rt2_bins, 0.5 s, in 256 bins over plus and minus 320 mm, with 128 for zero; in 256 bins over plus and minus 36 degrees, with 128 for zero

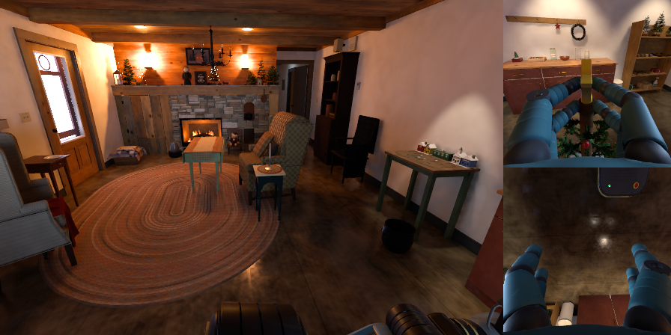R 376 -329 355, 0 0 -100, 0 100 0, 112, tips 19 -66 131, 19 66 131, -19 66 131, -19 -66 131. L 551 274 357, 98 -18 0, -18 -98 0, 6, tips 18 10 131, 19 -12 130, -19 -16 130, -19 15 131. Base. Head 86 20. Camera 60 91 728, 7 94 -34, 100 -7 0

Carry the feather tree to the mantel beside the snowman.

0 128 128 128 128 128 128 0 128 128 128 128 128 128 128 128 128 128 128 128 128 128 128 128 128 128 255 128 128 128 128 128 128 128 128 128 128 128 128 105 177 129 128 128
